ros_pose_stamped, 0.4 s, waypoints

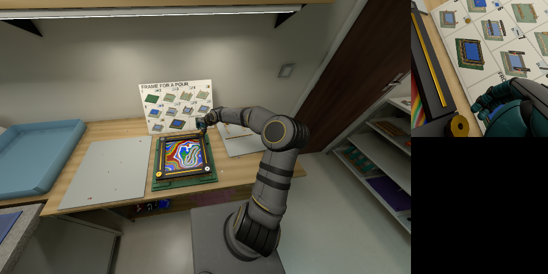R 574 84 76, 3 2 -100, 88 48 4, 34, tips 12 15 104, 20 62 106, 5 62 105. Base. Head -9 49. Camera 16 147 653, 65 -10 -75, -15 -99 0
pose: {position: {x: 0.5739, y: 0.0841, z: 0.0764}, orientation: {x: 0.510, y: 0.860, z: 0.016, w: 0.010}}
gripper: {position: 0.0343}
thumb: {thumb_x: 0.0120, thumb_y: 0.0149, thumb_z: 0.1042}
index: {index_x: 0.0199, index_y: 0.0619, index_z: 0.1056}
middle: {middle_x: 0.0055, middle_y: 0.0618, middle_z: 0.1051}
base: {forward: 0.0000, left: 0.0000, turn_left: 0.000}
head: {pan: -0.150, tilt: 0.850}

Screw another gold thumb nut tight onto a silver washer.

pose: {position: {x: 0.5707, y: 0.0892, z: 0.0848}, orientation: {x: 0.509, y: 0.861, z: 0.010, w: 0.006}}
gripper: {position: 0.0317}
thumb: {thumb_x: 0.0114, thumb_y: 0.0172, thumb_z: 0.1042}
index: {index_x: 0.0199, index_y: 0.0618, index_z: 0.1056}
middle: {middle_x: 0.0054, middle_y: 0.0612, middle_z: 0.1051}
base: {forward: 0.0002, left: -0.0002, turn_left: 0.000}
head: {pan: -0.149, tilt: 0.848}
